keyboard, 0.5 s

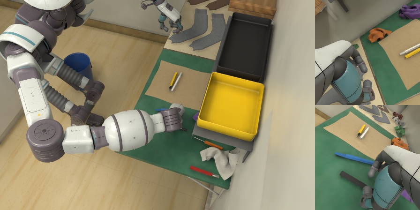R 66 1093 639, 0 100 1, 41 -1 91, 14, tips 24 34 133, 26 83 136, 9 54 93. L 60 961 1137, 0 100 -1, -94 1 33, 11, tips 24 -36 133, 26 -80 135, 9 -54 93. Base. Camera 1918, -1 83 56, 100 1 0

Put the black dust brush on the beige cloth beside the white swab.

R> f6
